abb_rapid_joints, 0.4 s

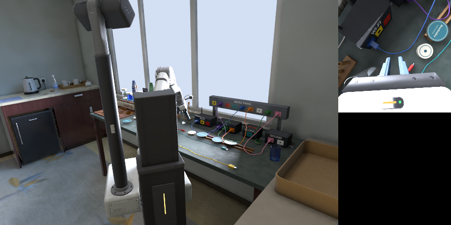R joints 25 51 73 -27 57 98, 637 -358 87, -11 -36 -93, -95 30 0, 22. Torso joints 430. Base. Camera -815 88 615, 93 -19 -30, -22 -97 -6
MoveAbsJ [24.7,50.5,72.8,-26.8,56.8,97.8], vmax, fine, tool0;
g_MoveTo 21.8;
Set_torso [429.5];
Set_base [0.0,0.0,0.0];

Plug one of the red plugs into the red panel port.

MoveAbsJ [23.1,50.2,73.5,-24.7,63.3,114.6], vmax, fine, tool0;
Set_base [-0.1,0.0,0.0];
